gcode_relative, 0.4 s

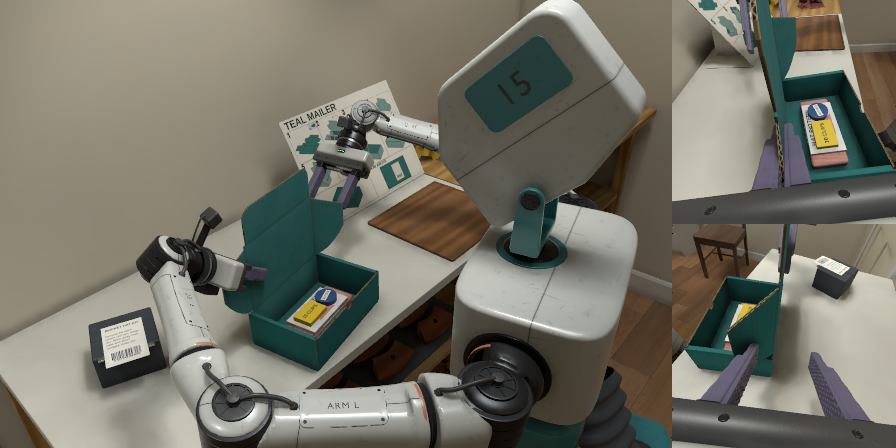R 558 -171 952, 4 79 -61, 100 -5 0, 69. L 549 65 952, -2 -79 -61, -100 2 0, 3. Base. Camera -58 747 1606, 45 -72 -52, -86 -50 -5

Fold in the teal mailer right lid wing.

T1 G91 G1 X-9.0 Y70.2 Z0.5 A-0.1 B-0.2 C1.8 S29.3
T2 G91 G1 X0.0 Y0.0 Z0.0 A0.0 B0.0 C0.0 S0.4
